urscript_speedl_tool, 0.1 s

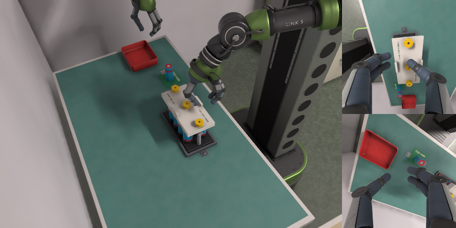R -128 653 971, 0 100 0, 87 0 -50, 35, tips 0 -26 145, 12 26 146, -12 26 146. L 60 665 612, 0 100 0, -97 0 -26, 34, tips 0 26 145, 12 -25 147, -12 -25 147. Base. Camera 1557, -4 76 64, 100 6 0

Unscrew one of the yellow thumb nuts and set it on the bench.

speedl(in_tool([-0.006, 0.003, -0.001, 0.00, 0.00, 0.00]), a=5) # right
rq_move(183) # right
set_thumb([0.000, 0.000, 0.000]) # right
set_index([0.000, 0.000, 0.000]) # right
set_middle([0.000, 0.000, 0.000]) # right
speedl(in_tool([0.007, 0.002, 0.002, 0.00, 0.00, 0.00]), a=5) # left
rq_move(186) # left
set_thumb([0.000, 0.000, 0.000]) # left
set_index([0.000, 0.000, 0.000]) # left
set_middle([0.000, 0.000, 0.000]) # left
set_base([0.102, 0.081, 0.05])
